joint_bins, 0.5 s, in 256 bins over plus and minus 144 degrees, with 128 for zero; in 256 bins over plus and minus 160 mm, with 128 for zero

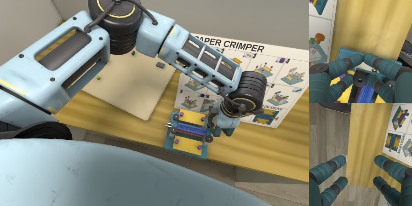R joints 101 91 -75 130 107 -110 28, 323 -343 305, 0 0 -100, 97 24 0, 40, tips 19 -28 131, 19 28 131, -19 28 131, -19 -28 132. L joints 92 -6 -107 91 -90 69 -64, 344 -129 97, 3 -7 -100, -95 -33 0, 0, tips 19 10 128, 19 -4 126, -19 -17 130, -19 17 130. Torso joints 757. Base. Head 19 63. Camera 113 18 597, 42 15 -89, 33 -94 0

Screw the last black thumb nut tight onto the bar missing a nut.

128 128 128 128 128 128 128 90 128 128 128 128 128 128 128 128 128 128 128 128 127 128 129 128 129 129 104 0 128 128 128 128 128 128 128 128 128 128 128 128 128 128 128 128 128 128
